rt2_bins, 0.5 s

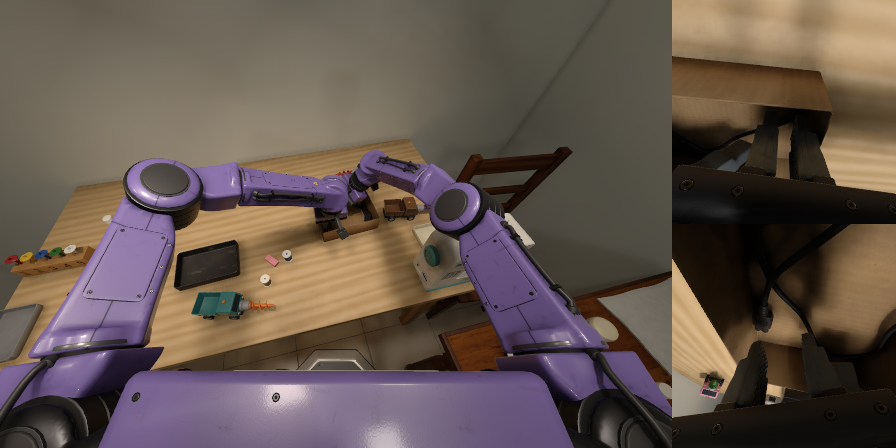R 631 7 846, -7 59 -81, -82 -49 -29, 37. L 560 25 843, 24 8 -97, -22 98 2, 17. Base. Head 0 55. Camera 123 0 1463, 57 0 -82, 0 -100 0

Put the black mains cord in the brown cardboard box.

0 129 104 190 126 132 115 155 114 155 187 130 129 130 209 128 128 128 128 128
